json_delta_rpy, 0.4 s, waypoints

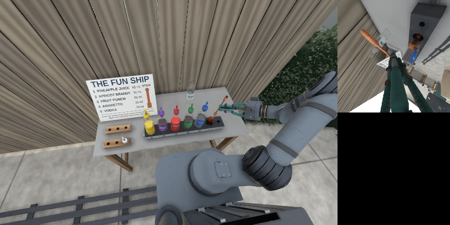R 410 -231 190, 58 62 -53, -43 -32 -84, 14. Camera 9 158 840, 54 -8 -84, -15 -99 0

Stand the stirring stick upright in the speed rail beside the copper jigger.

{"arm": {"position": {"x": -14.9, "y": -9.0, "z": 1.0}, "rotation": {"roll": 24.5, "pitch": 14.2, "yaw": -8.9}, "grip": 0.00}}
